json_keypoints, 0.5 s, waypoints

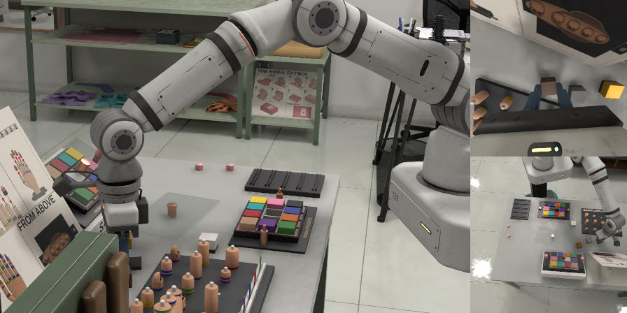R 723 180 22, -1 1 -100, 9 -100 -1, 30. Camera 744 1344 606, -16 -93 -32, -99 16 3
{"arm": {"points": [724.0, 179.4, 141.7, 720.9, 205.2, 21.9, 725.7, 155.0, 21.6]}}

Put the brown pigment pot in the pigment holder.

{"arm": {"points": [717.9, 176.1, 201.2, 716.4, 186.8, 81.3, 718.2, 166.7, 81.2]}}
